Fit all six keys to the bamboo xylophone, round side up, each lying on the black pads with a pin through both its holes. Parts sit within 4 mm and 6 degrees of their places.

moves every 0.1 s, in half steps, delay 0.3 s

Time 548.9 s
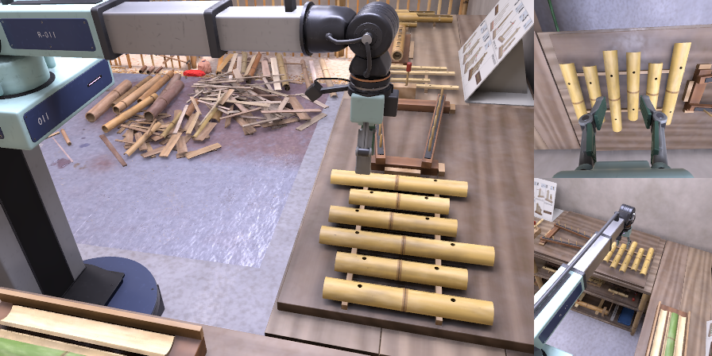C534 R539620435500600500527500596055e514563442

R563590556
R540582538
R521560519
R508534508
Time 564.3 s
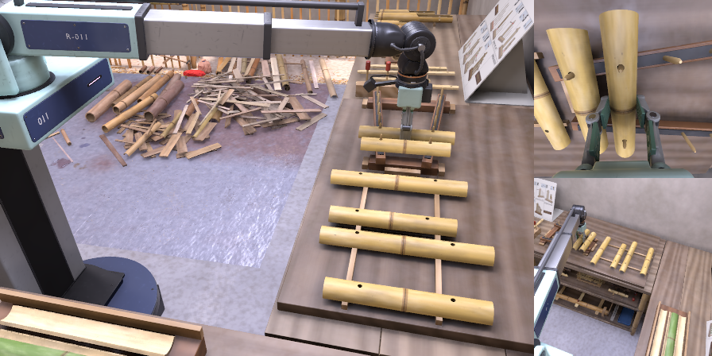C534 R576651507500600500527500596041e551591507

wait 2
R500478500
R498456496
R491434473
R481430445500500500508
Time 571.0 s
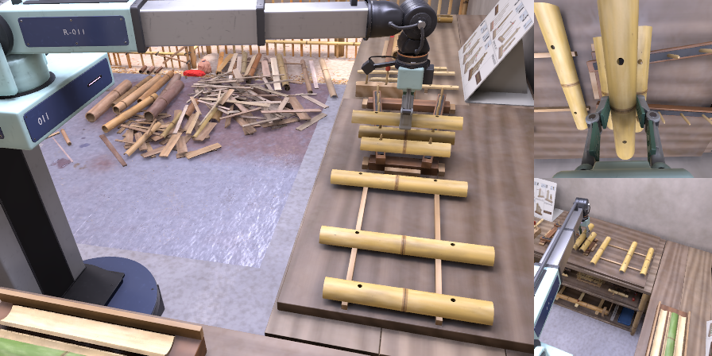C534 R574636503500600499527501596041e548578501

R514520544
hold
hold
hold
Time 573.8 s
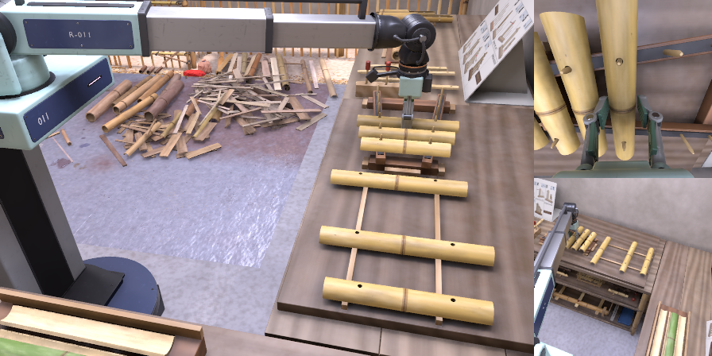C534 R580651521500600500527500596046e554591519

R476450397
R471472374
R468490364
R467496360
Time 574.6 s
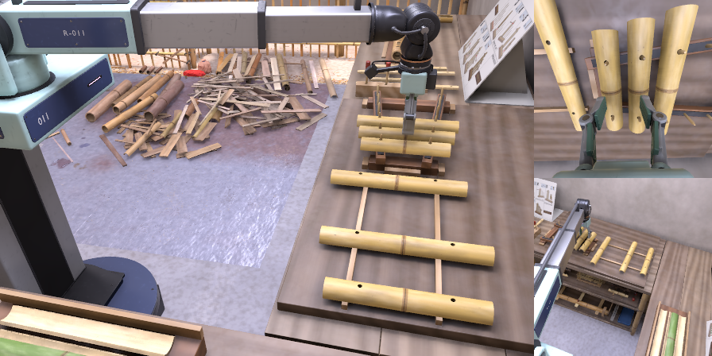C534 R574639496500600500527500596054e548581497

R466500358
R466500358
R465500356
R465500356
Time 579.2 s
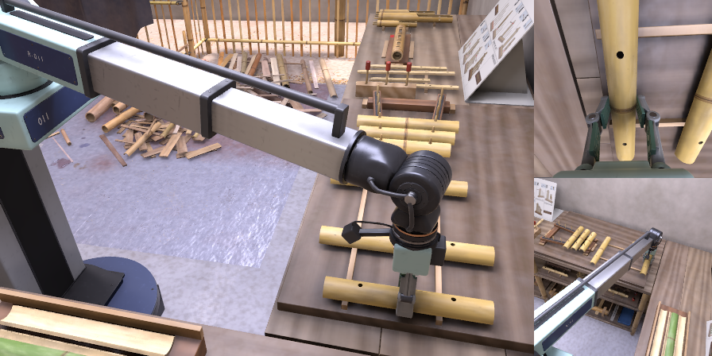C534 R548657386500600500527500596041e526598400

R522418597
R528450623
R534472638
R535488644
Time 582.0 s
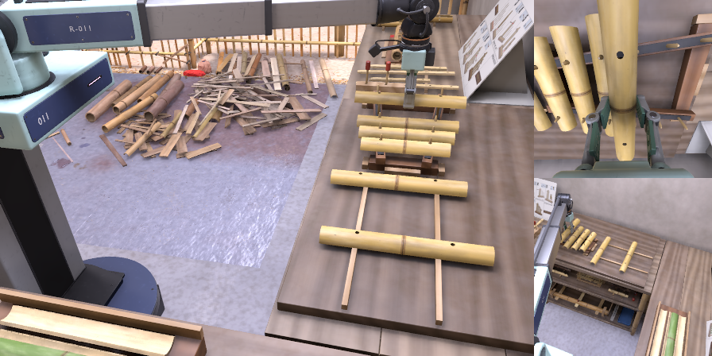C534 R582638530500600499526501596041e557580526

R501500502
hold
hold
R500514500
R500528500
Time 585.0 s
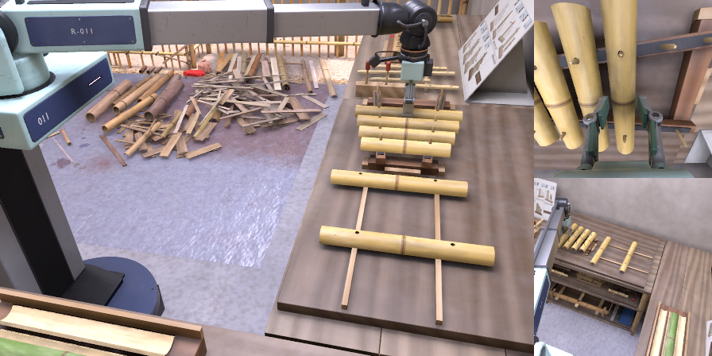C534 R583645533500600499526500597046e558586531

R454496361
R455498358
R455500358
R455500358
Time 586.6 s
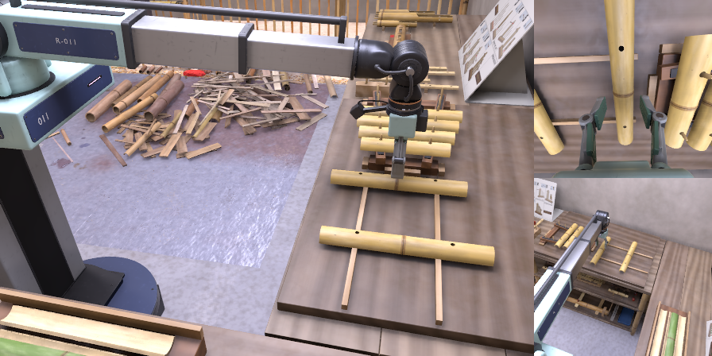C534 R562647469500600500527500596054e538588473

R501562502
R501562502
R500542500
hold
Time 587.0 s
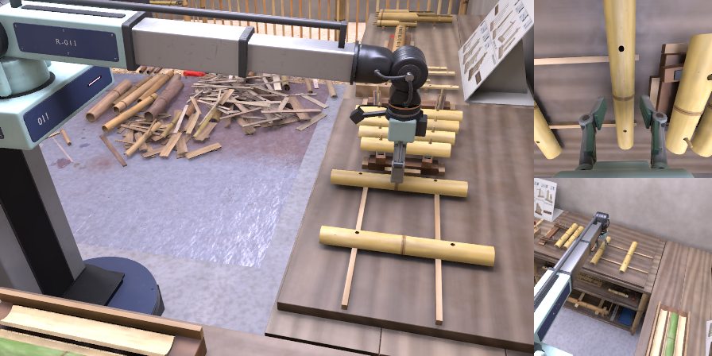C534 R562651469500600500527500596054e538591473

R500508500
R500502500500500500460
R500500500500500500460
R500500500500500500460
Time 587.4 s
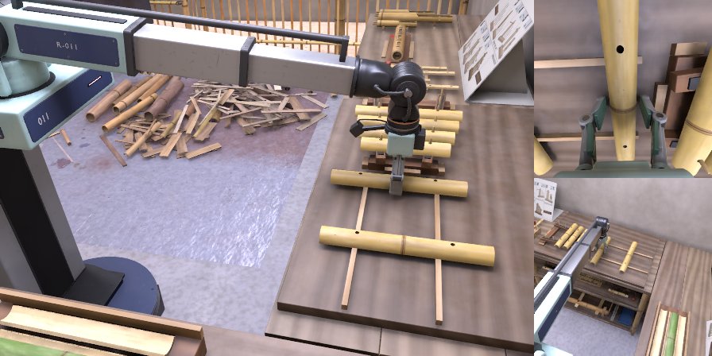C534 R562658469500600500527500596054e538598473

R500500500500500500460
R500500500500500500490
R500500500500500500490
R500500500500500500490
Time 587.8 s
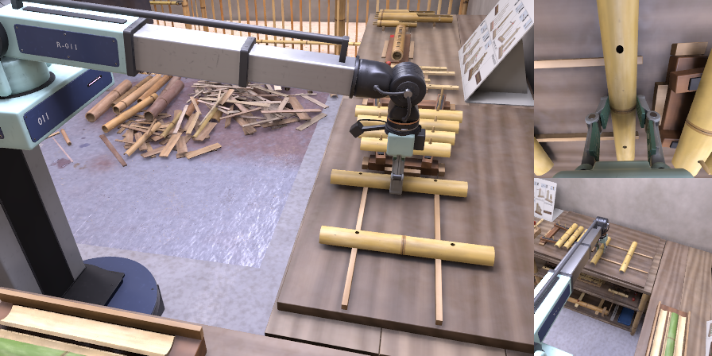C534 R562658469500600500527500596041e538598473

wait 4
R500478500
R501452502
R502418510
R506398524
R515400552
R525414581
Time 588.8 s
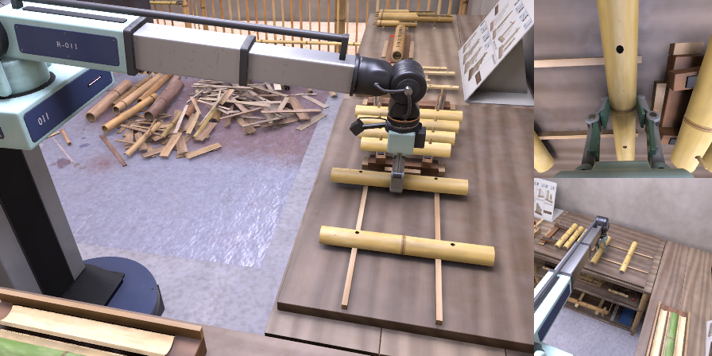C534 R563656469500600500527500596041e538595473

R534444607
R539468623
R540486631
R541496633
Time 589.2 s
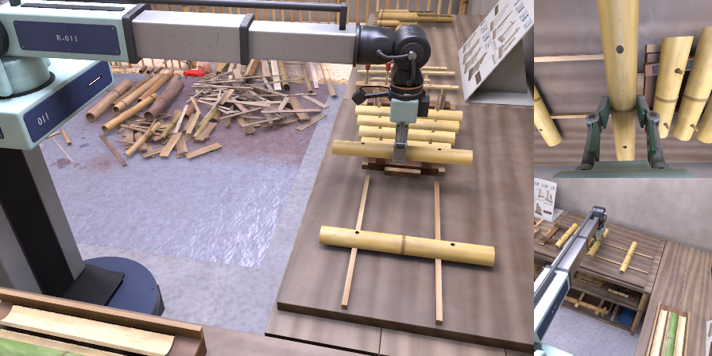C534 R564640476500600500527500596041e539582479

R542500634
R542502634
R542502634
R542500634
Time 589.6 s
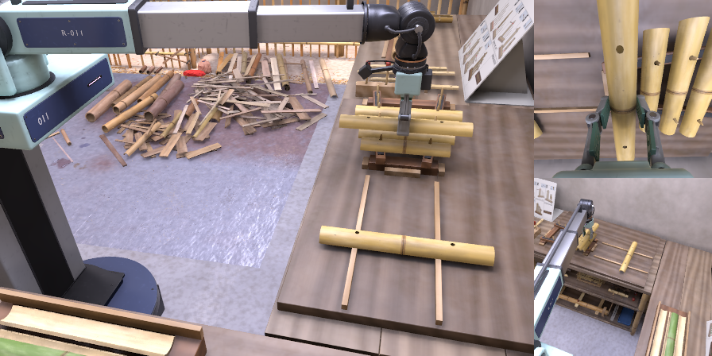C534 R571636496500600499527500596041e546578497

R542500634
R541500633
R539504629
R538510621
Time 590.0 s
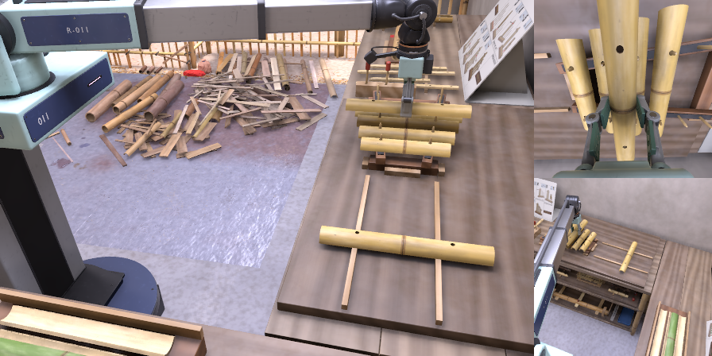C534 R578636518500600499527500596041e552579516

R530518598
R521522571
R512518538
R506510519
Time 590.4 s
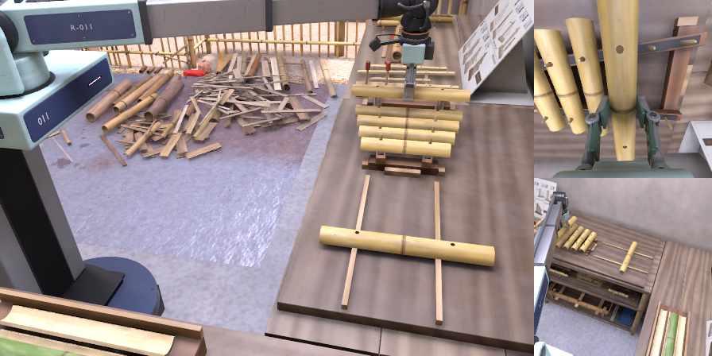C534 R584637538500600500527500596041e559579535

hold
hold
R500500500
hold
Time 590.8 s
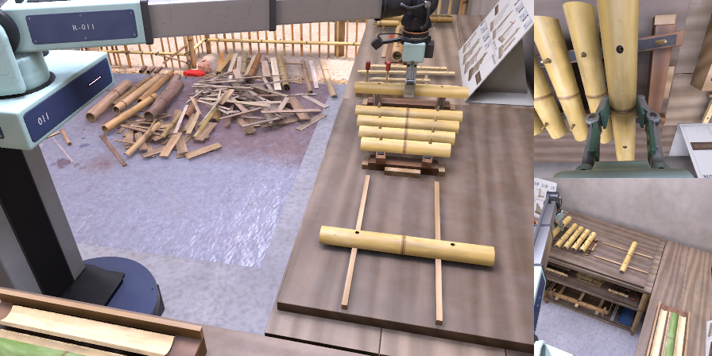C534 R587640548500600500527500596041e562582543

R500508500
R499522498
R499534498
R499538498
R500534500
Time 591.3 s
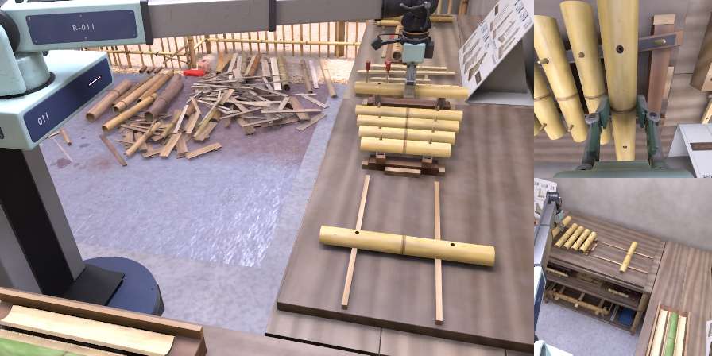C534 R587641548500600500527500596041e562582543

R500530500
R500526500
R500526500
R500520500
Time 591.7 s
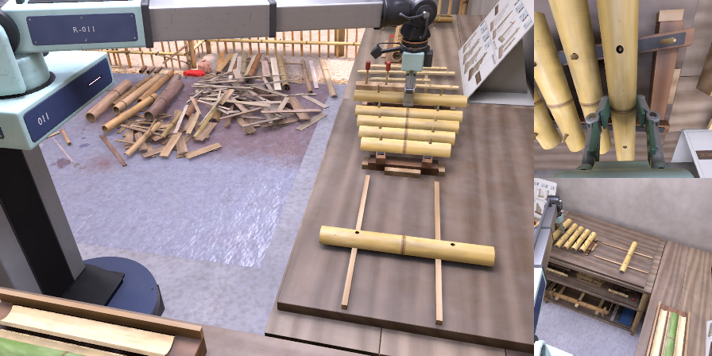C534 R587647548500600500527500596041e562587543

R500514500
hold
hold
R500502500500500500510
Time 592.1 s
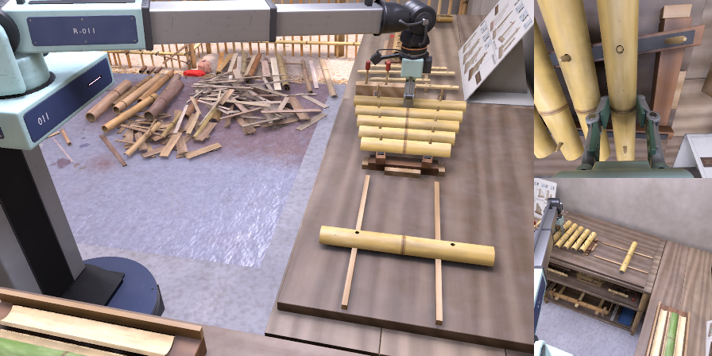C534 R587650548500600500527500596041e562591543

R499502503500500500505
hold
hold
R500500500
hold
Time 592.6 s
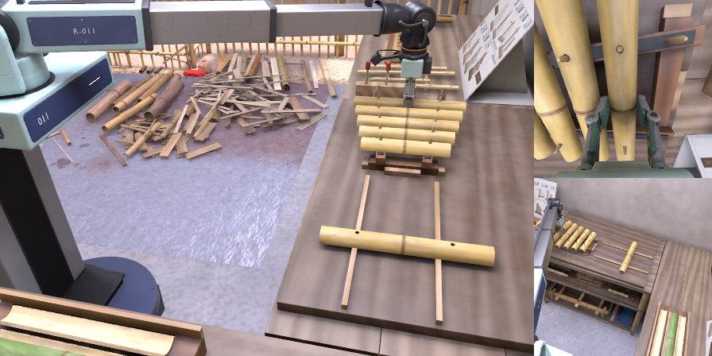C534 R587651548500600500527500596048e562591543

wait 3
R500478500
R498454494
R492434471
R486430441500500500508
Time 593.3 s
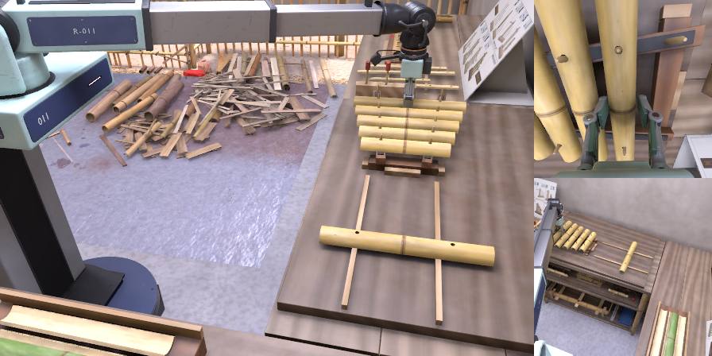C534 R587651548500600500527500596046e562592543

R478448407
R471470384
R466488369
R465496365
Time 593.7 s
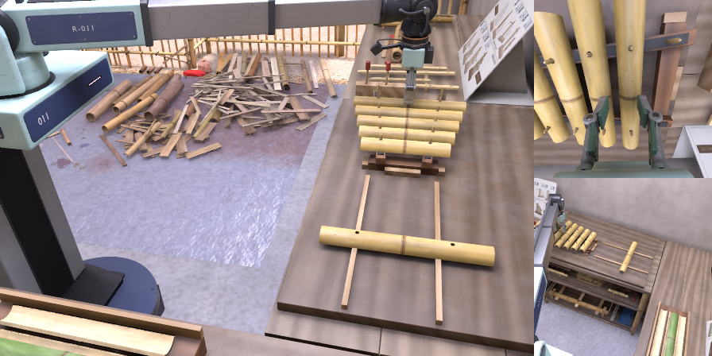C534 R586641543500600500527500596051e561584540

R464498363
R466500362
R466500362
R466500362
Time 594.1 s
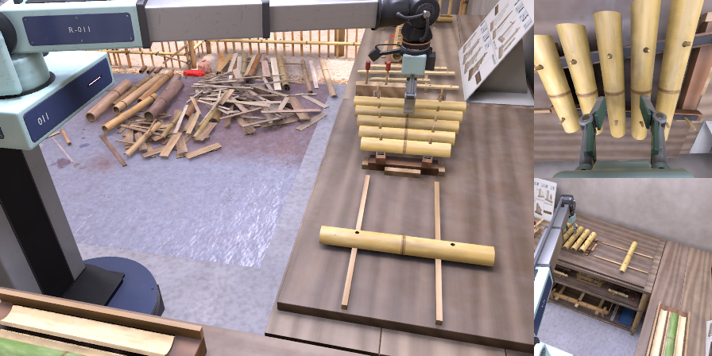C534 R581639525500600500527500596054e556581523

R465500361
R463500361
R463500361
R464500363
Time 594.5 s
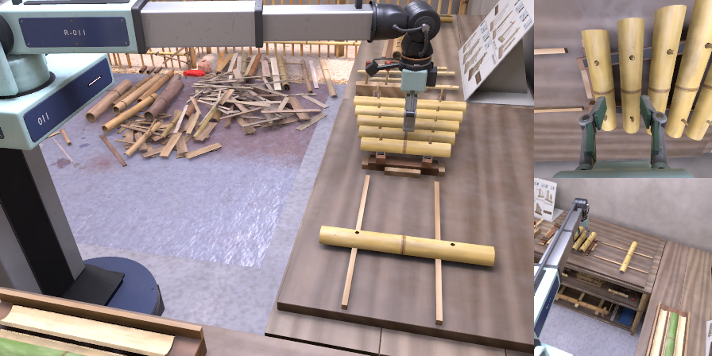C534 R575639500500600500527499596054e550581503

R466500362
R466500362
R466500362
R466500362
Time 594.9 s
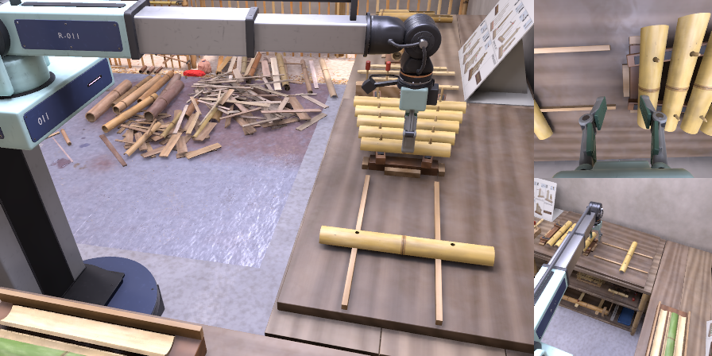C534 R569639477500600500527499596054e545580483

R464500363
R464500363
R464500363
R466504362
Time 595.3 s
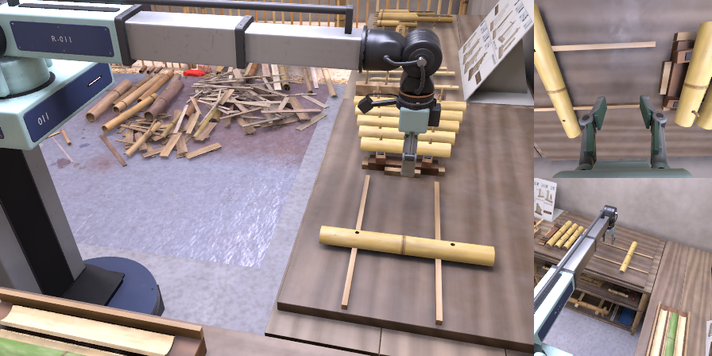C534 R564639455500600500527499596054e540580463

R467518371
R470534382
R479546415
R486550447
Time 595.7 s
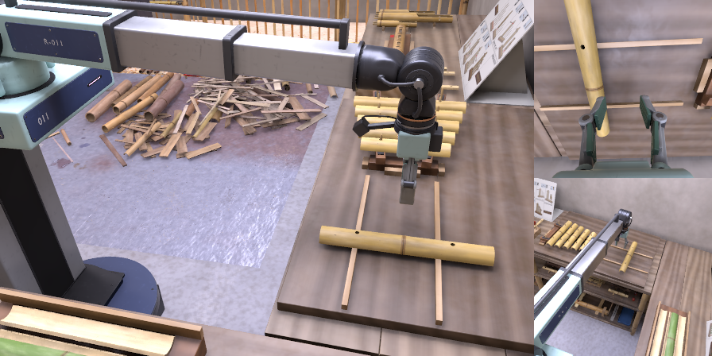C534 R558639433500600500527499596054e535581444

R494538476
R496522491
hold
hold
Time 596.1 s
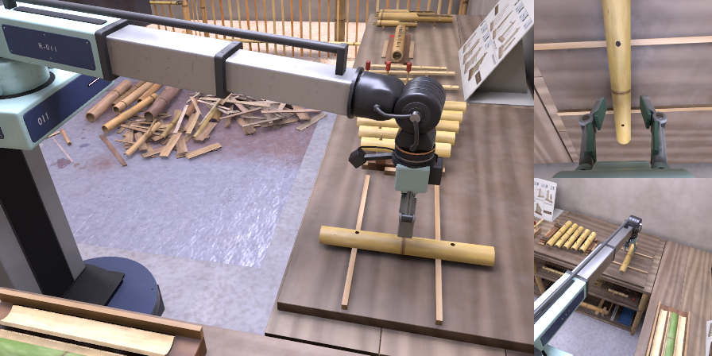C534 R555646420500600500527499596054e532586430

hold
hold
R501522502
R501544502
R501560502
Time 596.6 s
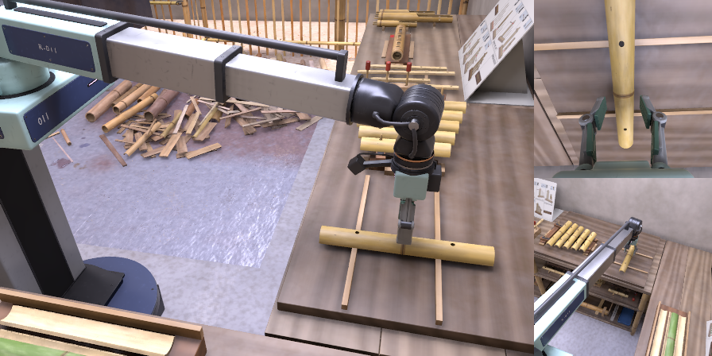C534 R554648419500600500527500596054e531588429

R501560502
R500542500
hold
hold
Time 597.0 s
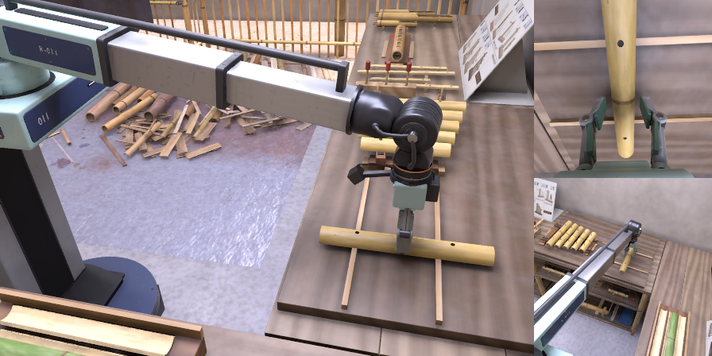C534 R554654419500600500527500596054e531593429

R500500500500500500460
R500500500500500500460
R500500500500500500460
R500500500500500500460
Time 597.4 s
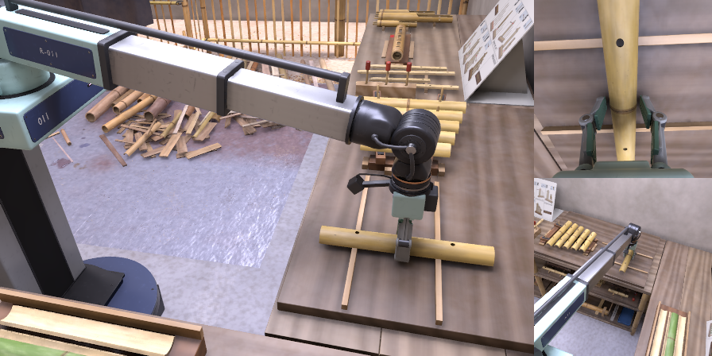C534 R554658419500600500527500596054e531598429

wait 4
R500476500
R501450502
R503414512
R507394527
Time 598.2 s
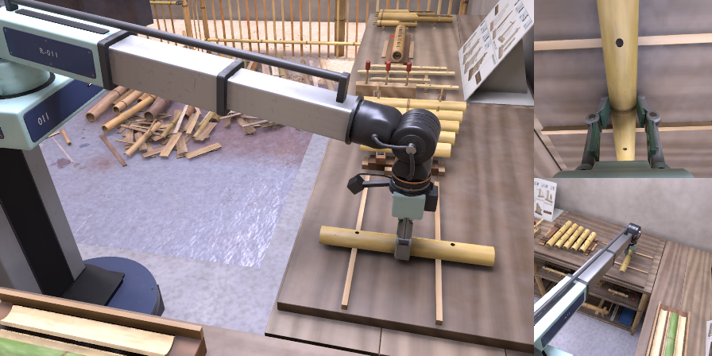C534 R554658419500600500527500596041e531598429

R517398560
R524416592
R531446619
R534472631
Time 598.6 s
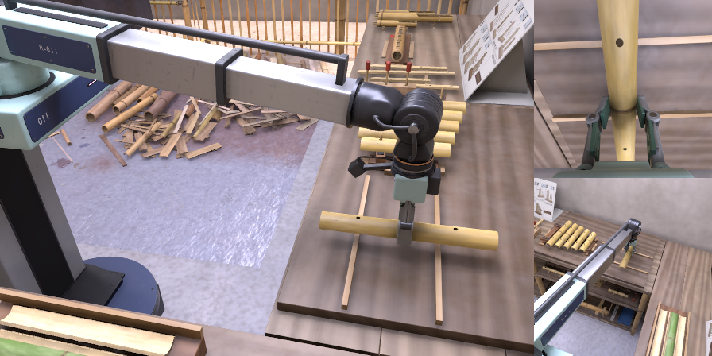C534 R555647421500600500527500596041e532588430

R535488639
R536496641
R536500641
R536500641
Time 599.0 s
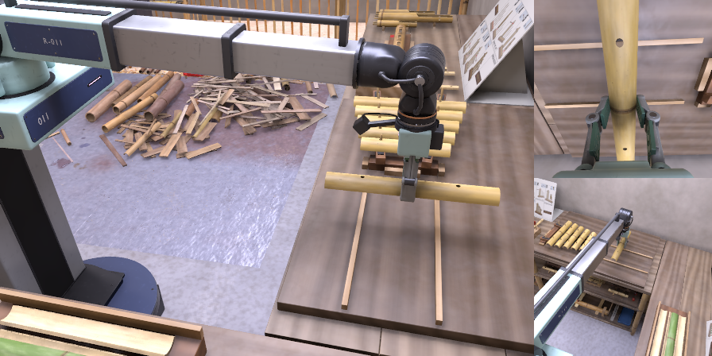C534 R559636437500600500527500596041e535579445

R536502641
R536500643
R536500643
R536500643
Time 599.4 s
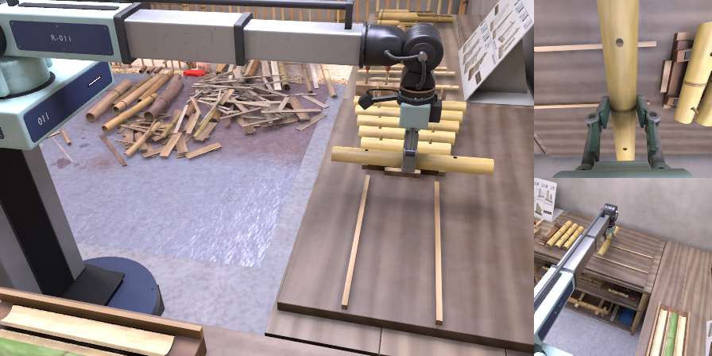C534 R565636460500600500527500596041e540578465

R536500641
R536500641
R536500641
R534500642
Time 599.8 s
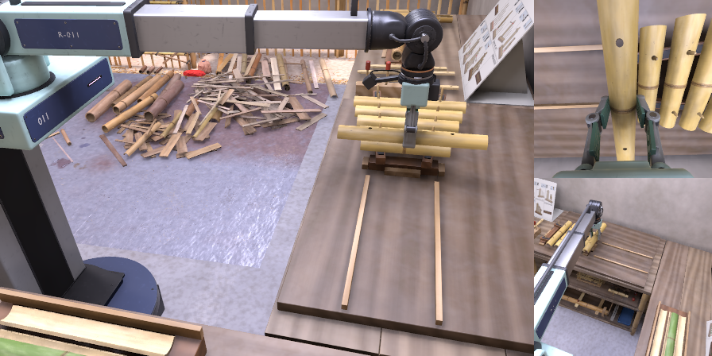C534 R571636483500600500527500596041e546578486

R534500642
R536500643
R536500643
R536502643
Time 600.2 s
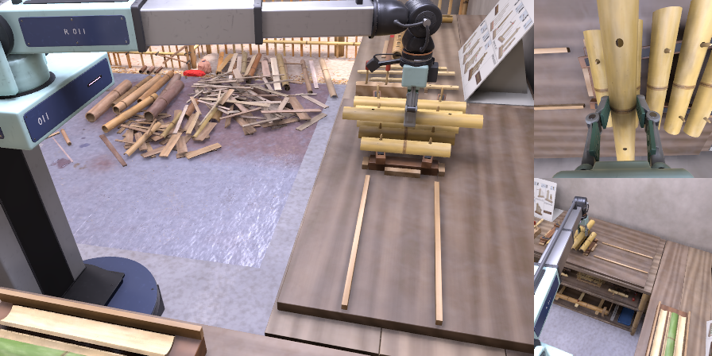C534 R577636506500600500527500596041e551578506

R536502641
R536502641
R534504638
R534506631
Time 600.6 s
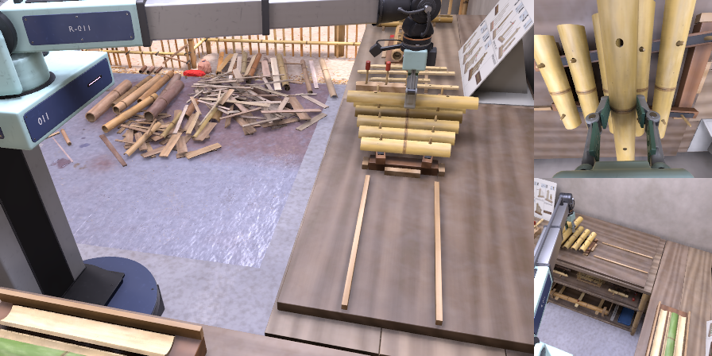C534 R582636529500600500527500596041e557579526

R527516606
R519522577
R510520544
hold
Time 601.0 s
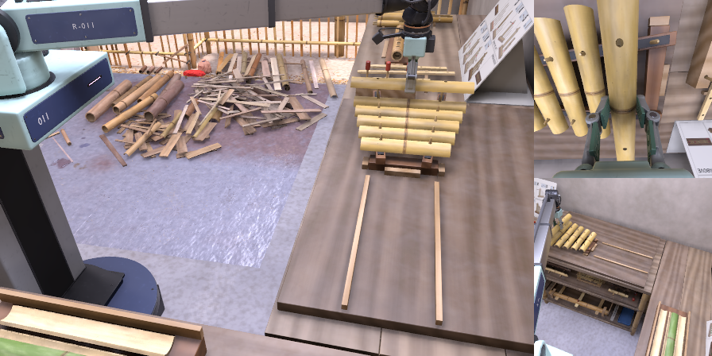C534 R588637551500600500527500596041e563579547

hold
hold
hold
R500514500
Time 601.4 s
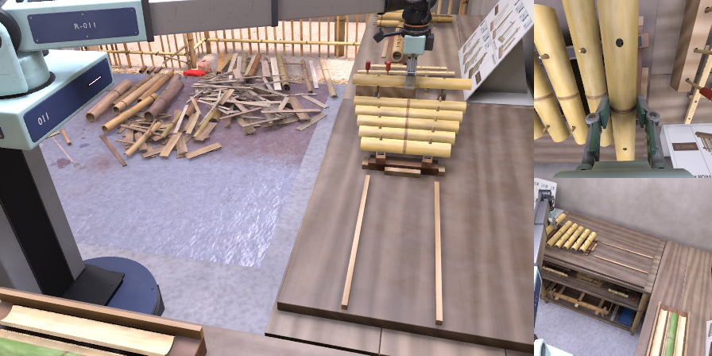C534 R590640561500600500527500596041e566582555

R500528500
R500538500
R500536500
R500532500
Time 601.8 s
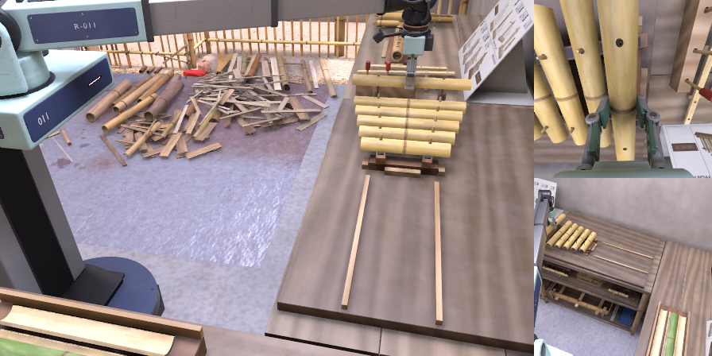C534 R590641561500600500527500596041e566582555

R500528500
R500526500
R500524500
R500518500
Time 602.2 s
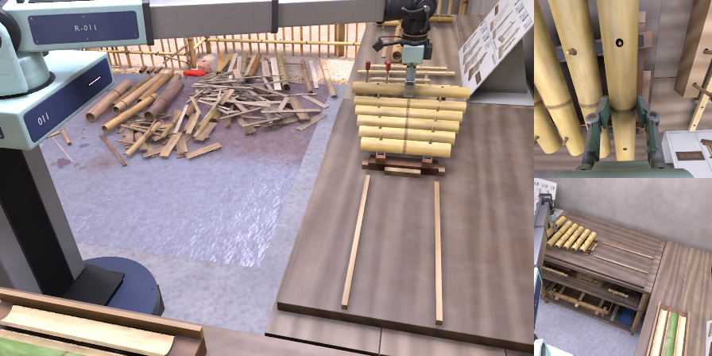C534 R590647561500600500527500596041e566588555

hold
hold
R501502502500498500510
R501502502500498500505
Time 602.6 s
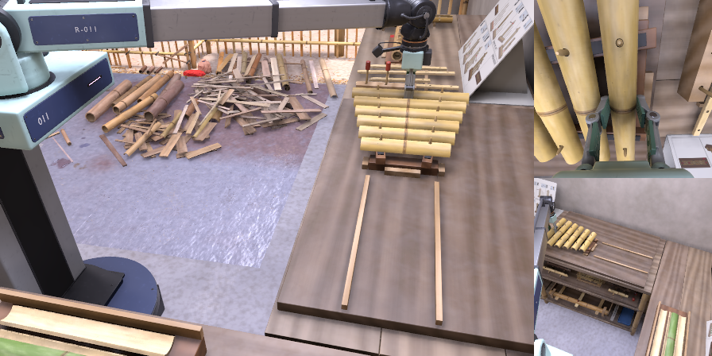C534 R590650561500600500527500596041e566591555

hold
hold
hold
hold
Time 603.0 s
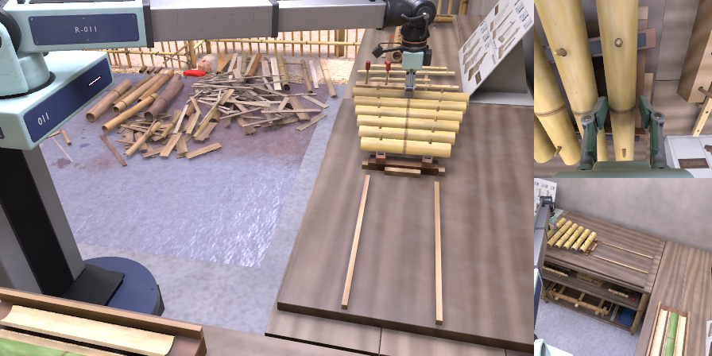C534 R591651562500600500526500597051e566592556

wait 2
R500478500
R500452500
R500414500
R500388500500500500540
R500372500500500500540
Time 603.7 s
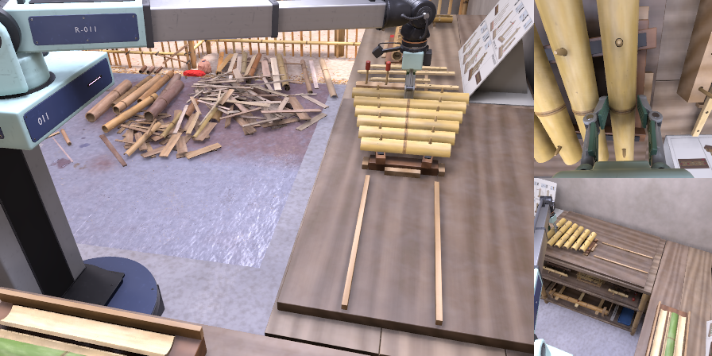C534 R591650561500600500526500597046e566591556

R500374500500500500540
R500392500500500500540
R500416500500500500528
R500448500
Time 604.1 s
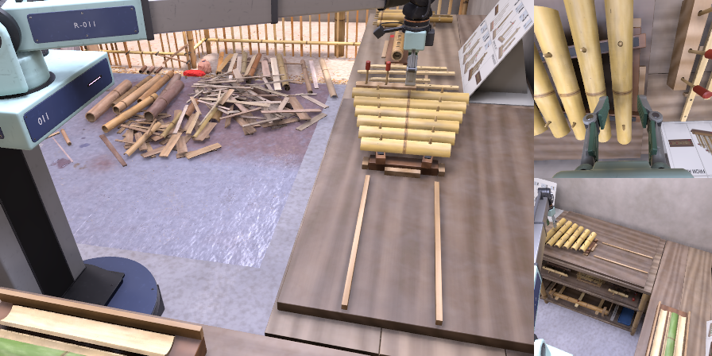C534 R591635561500600500526500597049e566577555

hold
hold
hold
hold
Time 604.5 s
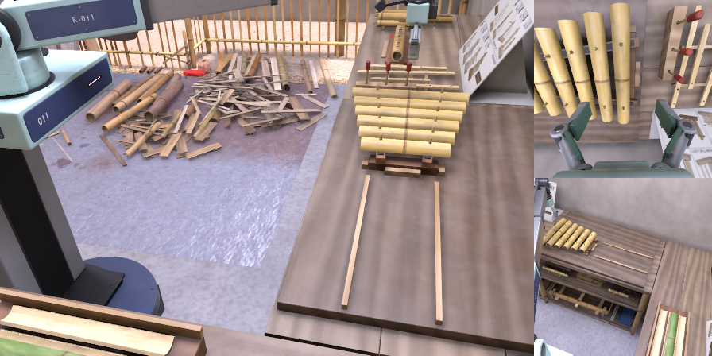C534 R591620561501600500526499597096e566563555

hold
hold
hold
hold
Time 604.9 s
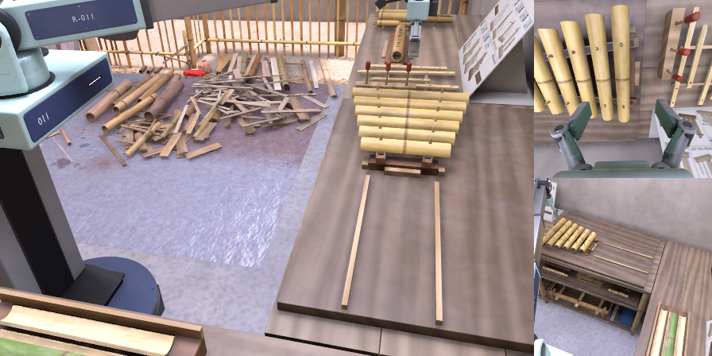C534 R591618561500600500526500597096e566562555

hold
hold
hold
hold
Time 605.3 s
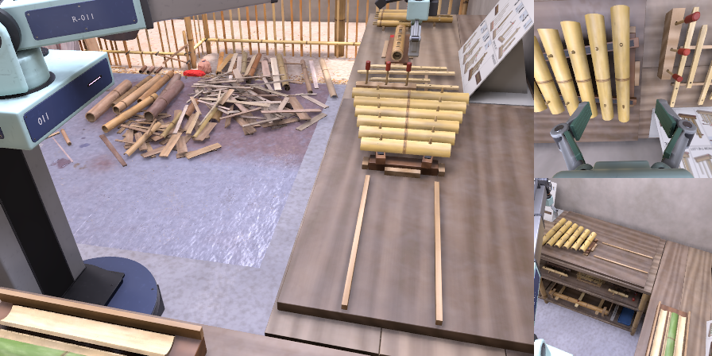C534 R591618561500600500526500597096e566562555

done
